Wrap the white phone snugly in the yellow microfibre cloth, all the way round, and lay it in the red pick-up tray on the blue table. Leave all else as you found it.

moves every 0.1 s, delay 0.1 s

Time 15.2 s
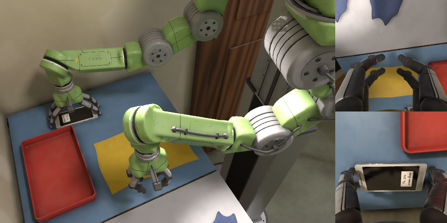C549 R417701422501600500407501463126t518417642i518587639m482588639r482414639e491637441 L488678344500600500404500473028t518522647i518478647m482478647r482522647e560638356

Rt500523507i500468511m500467511r500532511
Rt500532508i500454511m500453511r500545510
R502506501t500531508r500542508
Rm500460509
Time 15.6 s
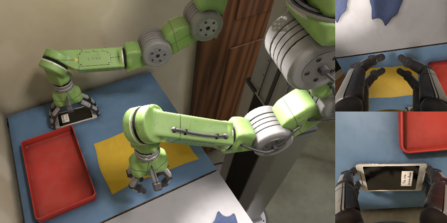C549 R416701422501600500407501463126t518420643i518581641m482581642r482420642e490637440 L488678343500600500404500473028t518522647i518478647m482478647r482522647e560638356

Rt500530508r500542508
R502506501
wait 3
R502505501
hold
hold
R503491501
R505480502500499501500
R506466501500498501500
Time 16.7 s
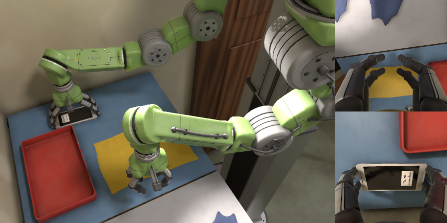C549 R417699422501600500407501463126t518421643i518581641m482581641r482420642e492637441 L487678344500600500404500473028t518522647i518478647m482478647r482522647e560638356

R512460499500496500500
R520467490500487500500
R529481482500477500500
R535493477500471500500
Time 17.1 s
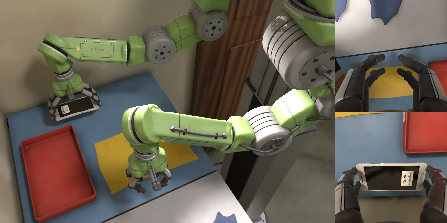C549 R421687421500600500411500455126t518421643i518581641m482581641r482420642e495635441 L487678344500600500404500473028t518522647i518478647m482478647r482522647e560637356

R537497474500470500500
R538499473500470500500
R539499473500469500500i500460509r500543508
R539500474500469499500
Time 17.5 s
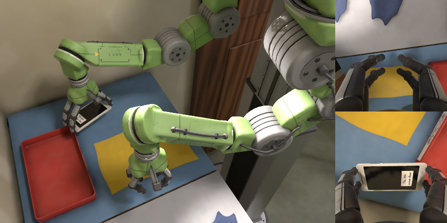C549 R437685409499600500441500419126t518421643i518581641m482581641r482420642e509636440 L487678343500600500404500473028t518522647i518478647m482478647r482522647e560637356

R538501475500470499500
R536502476500470499500e519498501
R536504476500470500500
R538507474499472500500
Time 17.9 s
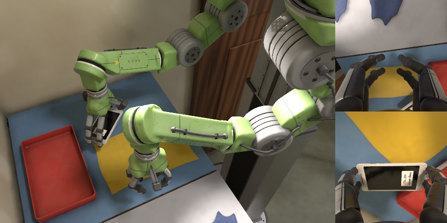C549 R452686398500600500481500402126t518421643i518581641m482581641r482421642e517636440 L487678344500600500404500473028t518522647i518478647m482478647r482522647e560637356

R542511473499473499500
R542514473500472499500
R541517475500473500500
R532514481499479500500
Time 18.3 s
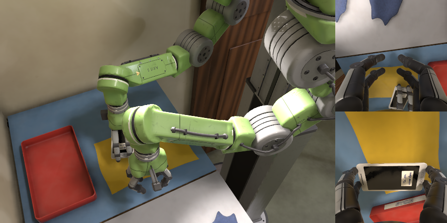C549 R469691387500600501522501402126t518421643i518581641m482581641r482421642e524638440 L487678344500600500404500473028t518522647i518478647m482478647r482522647e560637356

R522509487499485500500
R511504494499492499500
hold
hold
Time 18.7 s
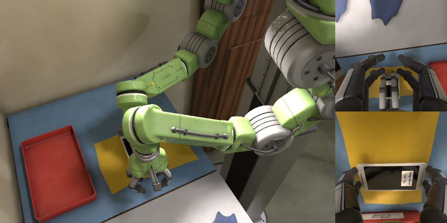C549 R476695382500600500539500408126t518421643i518581641m482581641r482421642e526640441 L487678343500600500404500473028t518522647i518478647m482478647r482522647e560637356

hold
R501499500
R501501501
R500506502
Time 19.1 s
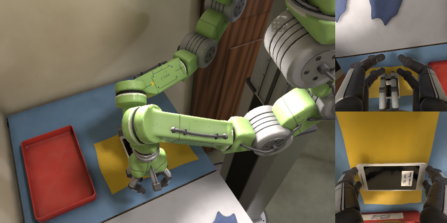C549 R476695382500600500539499408126t518421643i518581641m482581641r482421642e526640441 L487678343500600500404500473028t518522647i518478647m482478647r482522647e560637356

R499510503500499500500
R499512503
R499509502500499501500t500514505i500480507m500480507r500521507
Rt500499500i500500501m500500501r500500501
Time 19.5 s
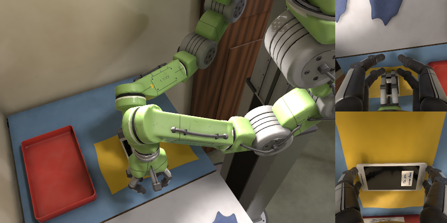C549 R475699383500600500540500408126t518421643i518581641m482581641r482421642e526641441 L487678343500600500404500473028t518522647i518478647m482478647r482522647e560637356

R501500501t500499499i500501499m500501499r500499499
Rt500499499i500501499m500501499r500499499
Rt500499499i500501498m500501498r500499498
Rt500498498i500502498m500502498r500497498
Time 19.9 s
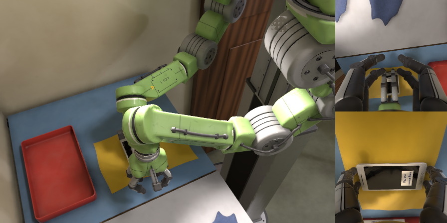C549 R475700383500600500540500409126t518419642i518584640m482583640r482419641e526641441 L487678343500600500404500473028t518522647i518478647m482478647r482522647e560637356

Rt500489492i500510494m500510494r500490494
Rt500490493
Rt500493495i500507496m500507496r500494496
Ri500501499m500501499
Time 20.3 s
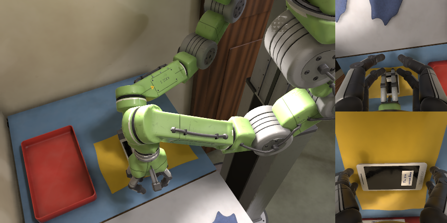C549 R475700383500600500540500409126t518409635i518592635m482592635r482410636e526641441 L487678343500600500404500473028t518522647i518478647m482478647r482522647e560637356

Ri500498501m500498501
Rt500500501
Rm500499501
Rr500499500
hold
R502493501500498500500 L502500503
R502483502500495500500 L505502507
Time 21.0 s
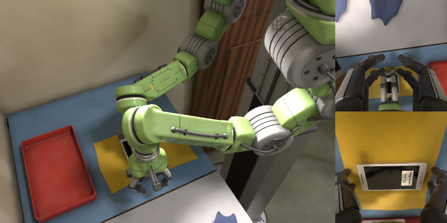C549 R475700383500600500541500409126t518409636i518591635m482591636r482409635e526641441 L487678344500600500404500473028t518522647i518478647m482478647r482522647e560637356

R504480504500491500500t500508505i500495504m500494504r500506504 L506503510
R505485506500487500500t500513509i500489508m500488508r500512508 L507503511500499500500
R507492508501483500500t500514508i500488508m500488508r500513508 L506503511500498500500
R508495509501481500500t500511507i500487508m500489508r500512508 L506503510500497500500
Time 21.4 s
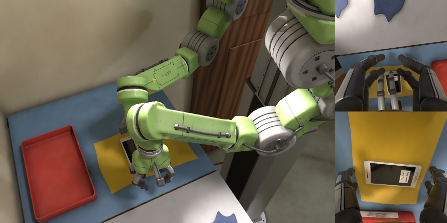C549 R477693384500600499554500416126t518418642i518585640m482584640r482415640e527639443 L490679347500600500404500472028t518522647i518478647m482478647r482522647e562638357

R509497510500480500500t500509503i500487505m500489505r500511505 L505503510500497500500
R509498511500480500500i500488503m500487503r500511503 L506504511500497500500
R509498511500481500500t500506500i500490501m500485501r500511501 L506503512500497500500
R510498511501481500500i500489500m500488500r500511500 L507504512500497500500
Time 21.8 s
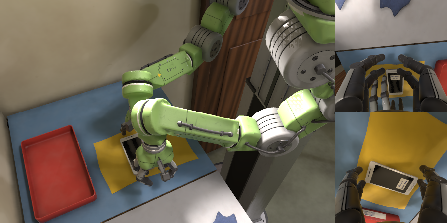C549 R481692389500600500578500437123t518429646i518568647m482567647r482431647e531637447 L492681352500600500406500467028t518522647i518478647m482478647r482522647e566640357

R510498510501481500500t500504500i500488500m500489499r500512500 L507504512500497500500
R509499511500480500500t500506500i500488500m500489500r500512500 L507504512
R509499510500480500500t500510500i500488500m500489500r500512500 L507504513501498500500
R509499510500481500500t500510500i500488500m500488500r500512500 L507504513501497500500
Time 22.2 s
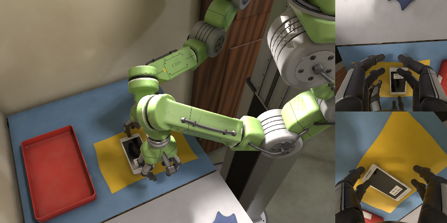C549 R484691393499600500592500461101t518437647i518554647m482553647r482446646e535636451 L495683357500600500407500464028t518522647i518478647m482478647r482522647e569641356

R510499511501481500500t500510500i500488500m500488500r500512500 L508505514
R510499511500481500500t500509500i500488500m500488500r500512500 L509505516500498500500
R511499512500480500500t500509500i500488500m500488500r500512500 L510506519
R511499513500480500500t500509500i500488500m500488500r500512500e510501512 L511508522
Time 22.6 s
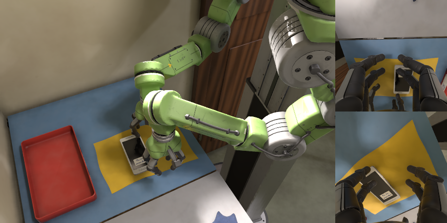C549 R488691398499600500599500488075t518449647i518540647m482539647r482459646e539634456 L498685363500600500408500461028t518522647i518478647m482478647r482522647e572643355

R511500514501481500500t500510500i500488500m500488500r500512500e510506512 L513509523e510503494
R512501514501481500500t500510500i500488500m500488500r500512500 L513509524
R512500513500481500500t500511500i500489500m500490500r500512500 L513508524
R512501513500480499500t500512500i500495500m500495500r500505500 L513509524
